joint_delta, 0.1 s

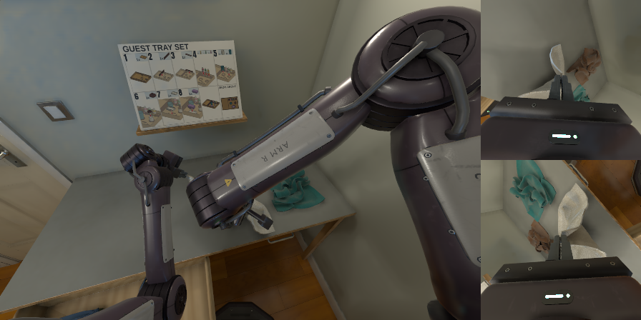R joints 125 -7 -119 115 -73 -1 146, 429 -21 1042, 49 -25 -84, -72 43 -54, 2. L joints 18 -9 7 112 32 -104 -156, 562 228 1041, 48 -25 -84, 73 -42 54, 3. Torso joints 799. Base. Head 0 43. Camera 139 2 1515, 73 0 -68, 0 -100 0

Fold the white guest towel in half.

R536526495549505449461498 L455500490584521523539497 B500500500
